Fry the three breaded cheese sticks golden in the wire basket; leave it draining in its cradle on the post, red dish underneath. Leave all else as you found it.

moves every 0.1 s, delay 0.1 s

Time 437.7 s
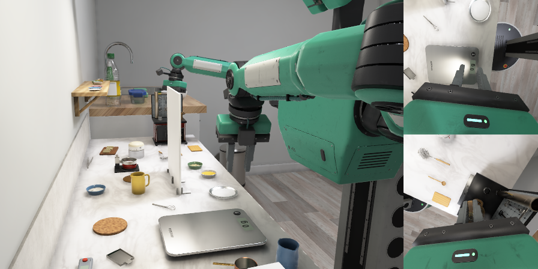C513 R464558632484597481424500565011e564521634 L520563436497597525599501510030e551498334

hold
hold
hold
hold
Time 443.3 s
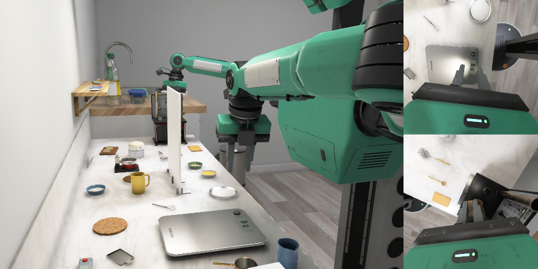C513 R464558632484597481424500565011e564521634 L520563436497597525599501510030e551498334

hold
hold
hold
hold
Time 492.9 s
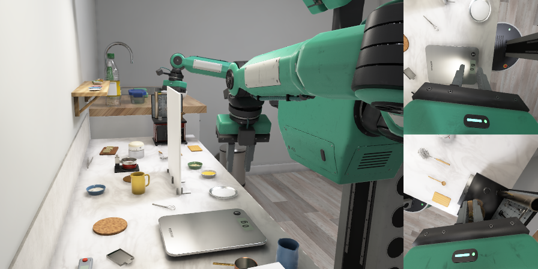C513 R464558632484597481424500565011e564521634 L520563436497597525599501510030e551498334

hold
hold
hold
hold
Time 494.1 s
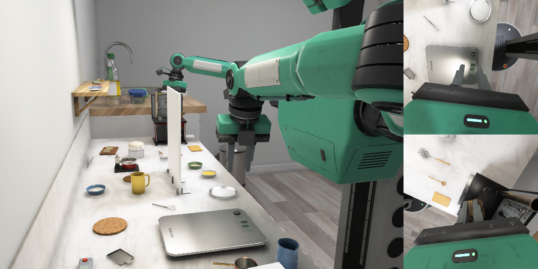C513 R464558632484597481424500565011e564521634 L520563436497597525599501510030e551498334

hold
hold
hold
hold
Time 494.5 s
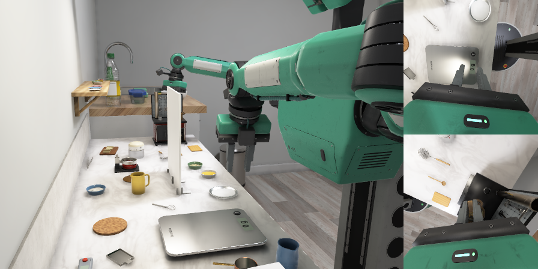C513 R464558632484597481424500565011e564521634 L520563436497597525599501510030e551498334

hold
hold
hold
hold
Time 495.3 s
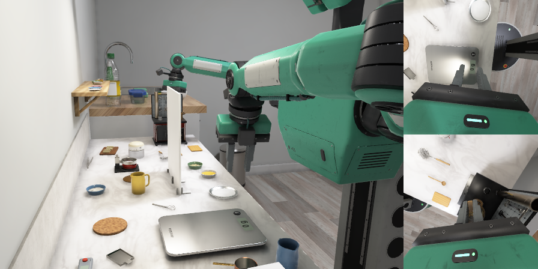C513 R464558632484597481424500565011e564521634 L520563436497597525599501510030e551498334

hold
hold
hold
hold
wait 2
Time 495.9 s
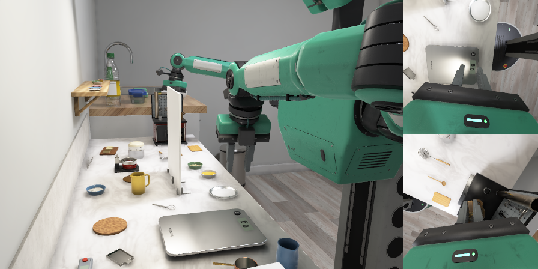C513 R464558632484597481424500565011e564521634 L520563436497597525599501510030e551498334

hold
hold
hold
hold
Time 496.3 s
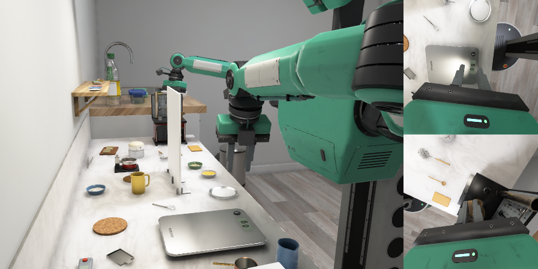C513 R464558632484597481424500565011e564521634 L520563436497597525599501510030e551498334

hold
hold
hold
hold
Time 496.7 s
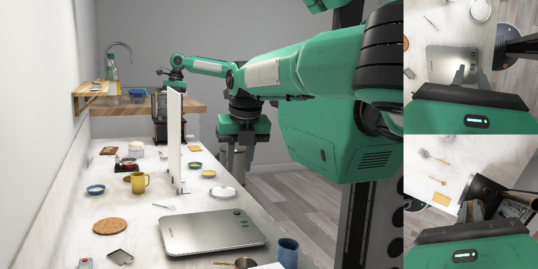C513 R464558632484597481424500565011e564521634 L520563436497597525599501510030e551498334

hold
hold
hold
hold
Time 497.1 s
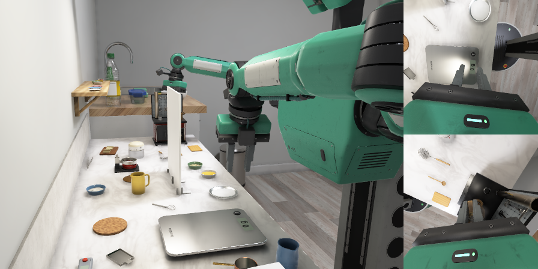C513 R464558632484597481424500565011e564521634 L520563436497597525599501510030e551498334

hold
hold
hold
hold
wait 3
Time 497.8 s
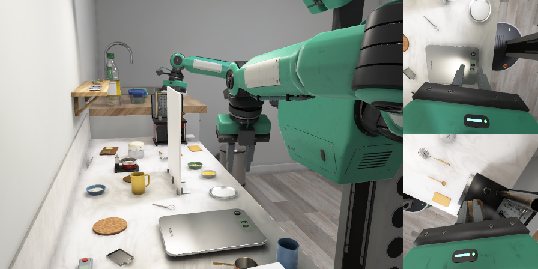C513 R464558632484597481424500565011e564521634 L520563436497597525599501510030e551498334

hold
hold
hold
hold
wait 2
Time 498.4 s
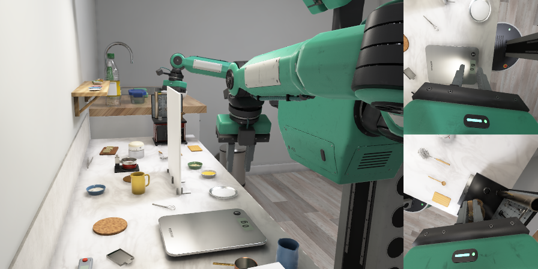C513 R464558632484597481424500565011e564521634 L520563436497597525599501510030e551498334

hold
hold
hold
hold
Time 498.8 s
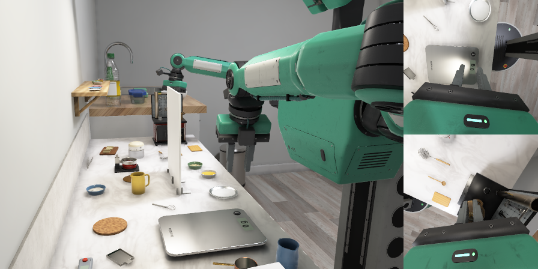C513 R464558632484597481424500565011e564521634 L520563436497597525599501510030e551498334

hold
hold
hold
hold
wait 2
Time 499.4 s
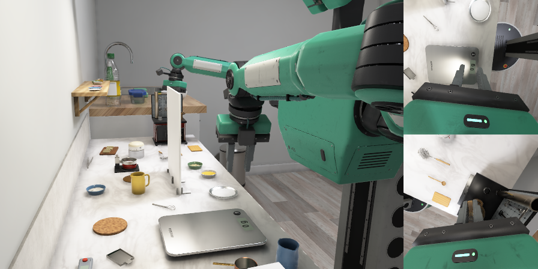C513 R464558632484597481424500565011e564521634 L520563436497597525599501510030e551498334

hold
hold
hold
hold
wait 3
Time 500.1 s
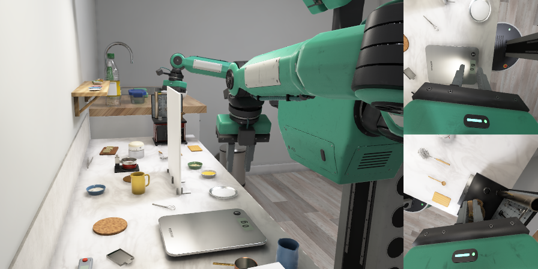C513 R464558632484597481424500565011e564521634 L520563436497597525599501510030e551498334

hold
hold
hold
hold
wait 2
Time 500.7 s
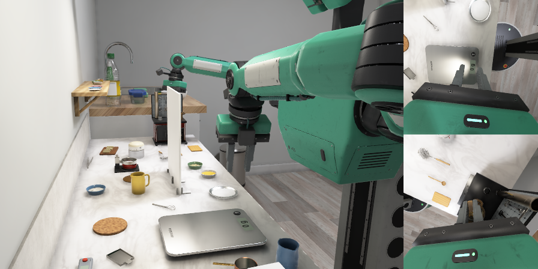C513 R464558632484597481424500565011e564521634 L520563436497597525599501510030e551498334

hold
hold
hold
hold
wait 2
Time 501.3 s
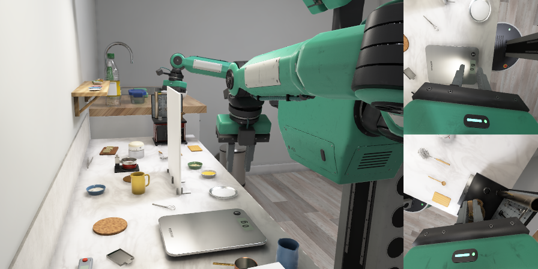C513 R464558632484597481424500565011e564521634 L520563436497597525599501510030e551498334

hold
hold
hold
hold
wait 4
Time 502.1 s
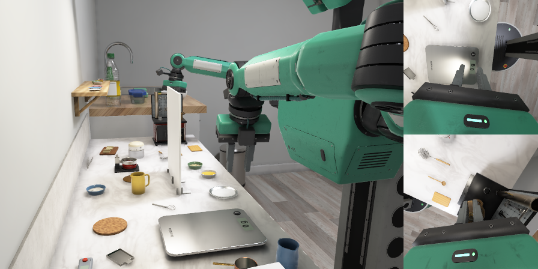C513 R464558632484597481424500565011e564521634 L520563436497597525599501510030e551498334

hold
hold
hold
hold
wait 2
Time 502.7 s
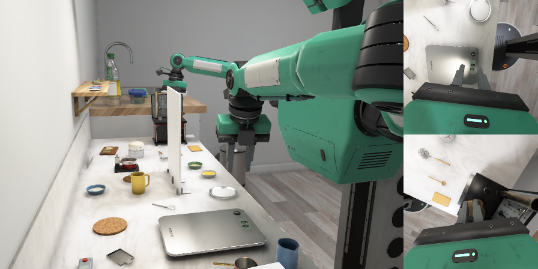C513 R464558632484597481424500565011e564521634 L520563436497597525599501510030e551498334

hold
hold
hold
hold
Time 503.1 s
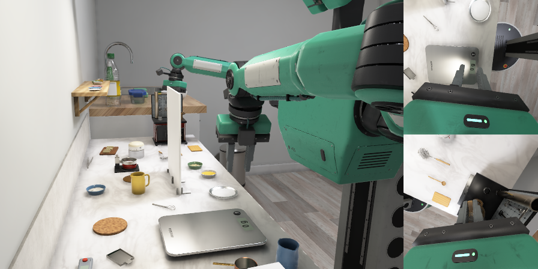C513 R464558632484597481424500565011e564521634 L520563436497597525599501510030e551498334

hold
hold
hold
hold
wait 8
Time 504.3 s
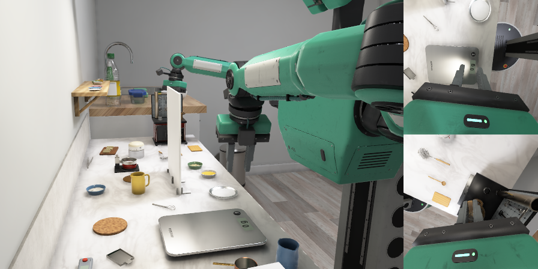C513 R464558632484597481424500565011e564521634 L520563436497597525599501510030e551498334

hold
hold
hold
hold
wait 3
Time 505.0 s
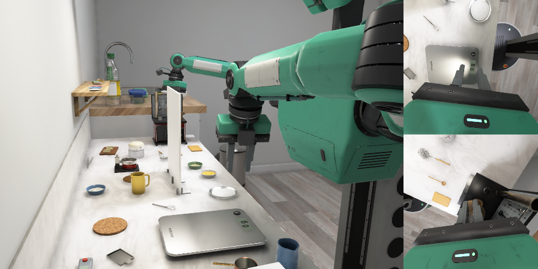C513 R464558632484597481424500565011e564521634 L520563436497597525599501510030e551498334

hold
hold
hold
hold
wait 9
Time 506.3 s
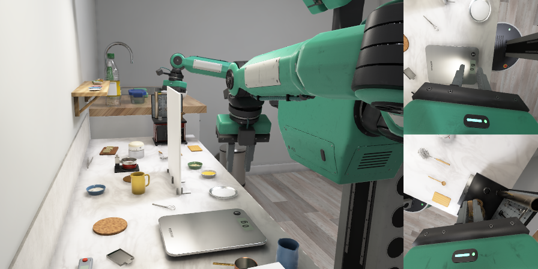C513 R464558632484597481424500565011e564521634 L520563436497597525599501510030e551498334

hold
hold
hold
hold
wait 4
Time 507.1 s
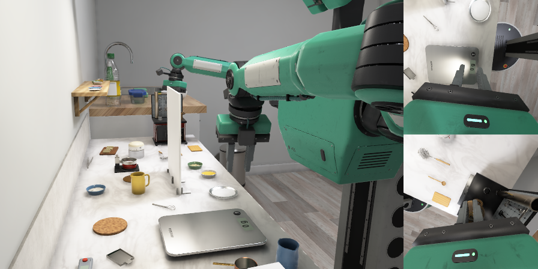C513 R464558632484597481424500565011e564521634 L520563436497597525599501510030e551498334

hold
hold
hold
hold
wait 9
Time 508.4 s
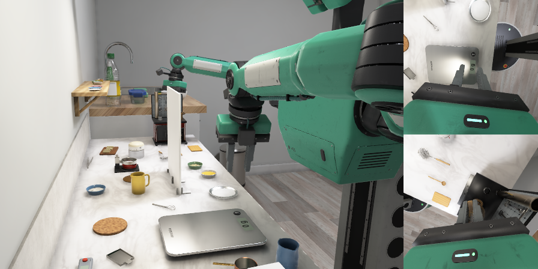C513 R464558632484597481424500565011e564521634 L520563436497597525599501510030e551498334

hold
hold
hold
hold
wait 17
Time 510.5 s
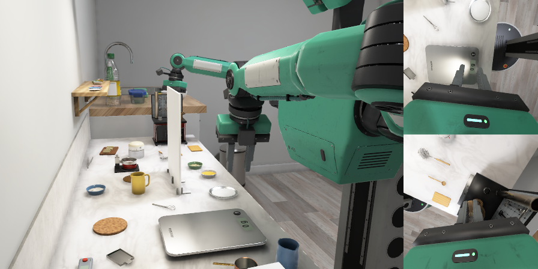C513 R464558632484597481424500565011e564521634 L520563436497597525599501510030e551498334

hold
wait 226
R501498499
R501493499
R501487499
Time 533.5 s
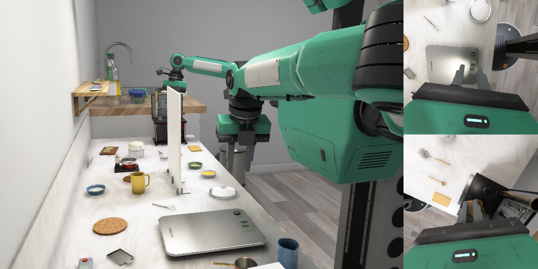C513 R464558632484597481424500565011e564521634 L520563436497597525599501510030e551498334

R501484499
R501483499
R501483500
R500483500
